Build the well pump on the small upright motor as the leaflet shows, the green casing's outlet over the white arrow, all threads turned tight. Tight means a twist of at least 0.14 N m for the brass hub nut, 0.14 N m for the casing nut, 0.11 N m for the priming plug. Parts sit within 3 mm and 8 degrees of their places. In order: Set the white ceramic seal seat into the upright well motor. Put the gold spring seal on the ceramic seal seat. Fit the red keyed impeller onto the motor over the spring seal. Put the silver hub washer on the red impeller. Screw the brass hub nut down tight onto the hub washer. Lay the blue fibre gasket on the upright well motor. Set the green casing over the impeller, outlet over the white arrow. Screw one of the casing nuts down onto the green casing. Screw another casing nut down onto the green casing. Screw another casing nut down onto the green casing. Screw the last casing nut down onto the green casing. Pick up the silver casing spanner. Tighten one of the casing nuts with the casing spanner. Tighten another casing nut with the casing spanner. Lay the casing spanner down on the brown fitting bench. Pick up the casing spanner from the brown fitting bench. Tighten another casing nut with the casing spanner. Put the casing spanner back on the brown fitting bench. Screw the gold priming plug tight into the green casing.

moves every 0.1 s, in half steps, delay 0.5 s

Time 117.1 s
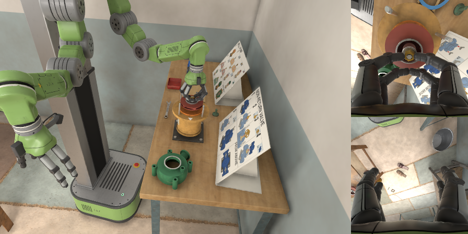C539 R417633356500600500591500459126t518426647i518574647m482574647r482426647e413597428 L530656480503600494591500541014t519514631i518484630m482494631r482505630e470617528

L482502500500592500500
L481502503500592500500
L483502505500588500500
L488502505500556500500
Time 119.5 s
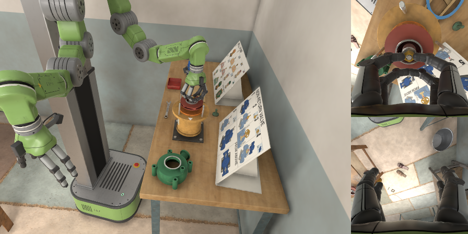C539 R417633356500600500591500459126t518426647i518574647m482574647r482426647e413597428 L530656480504600494585500553013t518513631i518484630m482495630r482505629e470617528

L484502506498584501500
L488502505500554500500
hold
hold
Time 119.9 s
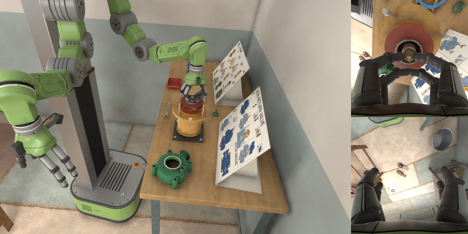C539 R417633356500600500591500459126t518426647i518574647m482574647r482426647e413597428 L528656479501600494600500504013t519513631i518484630m482495630r482505629e469616529

hold
L496500501t499490494i501515492m500514491r500486491
L496500501498496501500t500501500i500501500m500501500r500499500
L502500499498454501500i500499500m500499500r500501500
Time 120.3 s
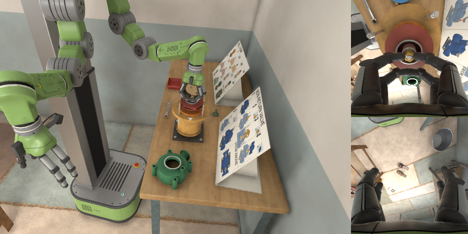C539 R417633356500600500591500459126t518426647i518574647m482574647r482426647e413597428 L527656480498600494591499458014t519514631i518484630m482495630r482505629e469614529

L509498498498410501500t500502500i500498500m500499500r500501500
L514500501500390500500i500497500m500499499r500501499
L517500507500386500500t499497499i500503500m500503500r500498500
L515500511500384500500i500505500
L511500512499392498500i500501500m500501500r500500501
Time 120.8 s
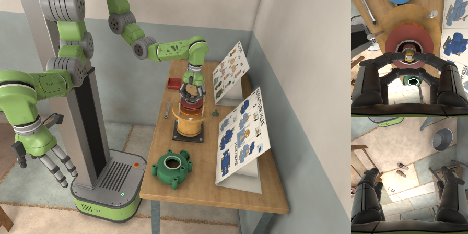C539 R417633356500600500591500459126t518426647i518574647m482574647r482426647e413597428 L527656480498600494593500464014t519515632i518484630m482494631r482505630e469615529

L505500509499434498500t500491495i500510494m500510493r500490493
L501500504500482500500t500485490i500520487m500519485r500481485
L496500498500526500500t500483489i500523485m500521483r500479483
L493498495500550500500t500488493i500517490m500516489r500484489
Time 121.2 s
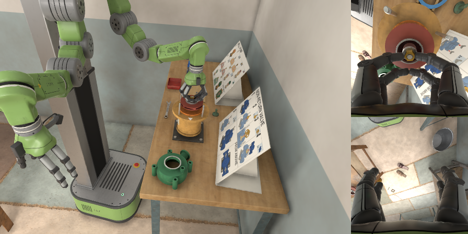C539 R417634356500600500591500459126t518426647i518574647m482574647r482426647e412597428 L530656480503600494590500544017t519516632i518483631m482493631r482507630e470617528

L493498498500538500500t500491495i500514493m500512493r500488493
Lt500489493i500517490m500514490r500486491
Lt500486491i500519488m500517488r500483488
L500500500500502500500t500484489i500522486m500519485r500481486
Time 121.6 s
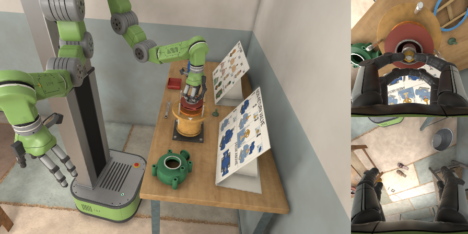C539 R417633356500600500591500459126t518426647i518574647m482574647r482426647e413597428 L531656481505600495568500573013t518513631i518484630m482495629r482505629e470618528

Lt500487492i500518489m500516489r500484489
L500498500t500496498i500507497m500506497r500494497
L500496500499500498500t500501500i500500501m500500501r500501500
L501496502499488498500t500502500i500499500m500499500
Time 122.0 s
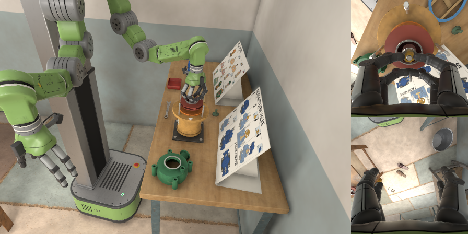C539 R417633356500600500591500459126t518426647i518574647m482574647r482426647e413597428 L531656480504600495582500557014t518514631i518483630m482495629r482505629e469617528

L503498503500476500500t500497499m500502500r500498501
L502500506500470500500t500489495i500511495m500510494r500490495
L502502506500470500500t500483490i500521488m500519486r500481487
L498502504500480500500t500480486i500527482m500525479r500475479
L497500503500498500500
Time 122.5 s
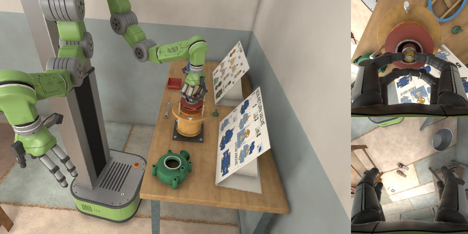C539 R417633356500600500591500459126t518426647i518574647m482574647r482426647e413597428 L531656480505600494580500560017t518516632i518483631m482493631r482507630e469618528

L493500498500526500500i500527482
L492500497500548500500
L493502498500538500500
L494502500
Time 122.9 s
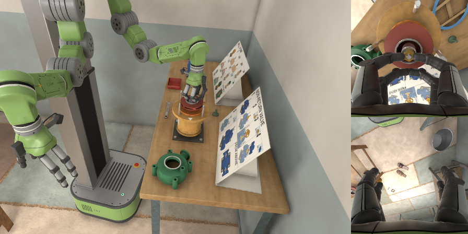C539 R417633356500600500591500459126t518426647i518574647m482574647r482426647e413597428 L532656481506600496566500575013t518513631i518484630m482495630r482505630e470618528

hold
hold
L494502500498514501500
L494502500498524501500
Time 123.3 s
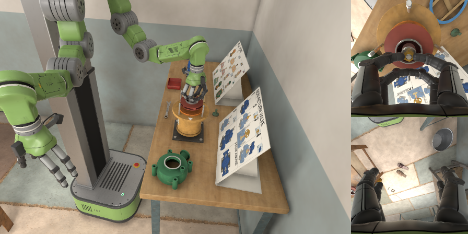C539 R417633356500600500591500459126t518426647i518574647m482574647r482426647e413597428 L531656480504600495581500558014t518513631i518483630m482495629r482505629e470617528

L494502500500518500500
hold
hold
Lt500484489i500523486m500520486r500481486
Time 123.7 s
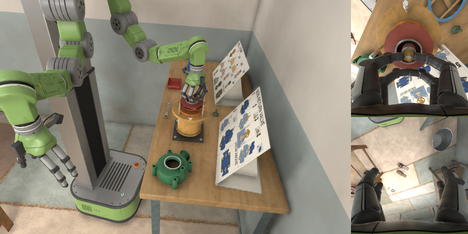C539 R417633356500600500591500459126t518426647i518574647m482574647r482426647e413597428 L531656480504600494584500554014t518513632i518483631m482495630r482505629e470617528

Lt500494497i500509496m500508496r500493496
Lt500501500i500500501m500500501r500499500
Lt500501500i500499500m500499500r500501500
Lt500502499i500497500m500499499r500501499
Lt500502500i500497500m500498499r500502499
Lt500505500i500494500m500494500r500506500
